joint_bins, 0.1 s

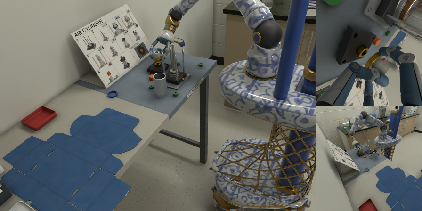R joints 32 53 29 89 31 60 -123, 560 81 885, -4 78 -62, -1 62 78, 47, tips 0 28 102, 30 14 147, -29 14 147. Torso joints 505. Base. Camera -215 1106 1580, 49 -62 -61, -82 -56 -10

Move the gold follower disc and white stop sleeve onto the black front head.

128 129 129 127 127 127 128 58 128 128 128 128 128 128 128 128 128 128 128 128 128
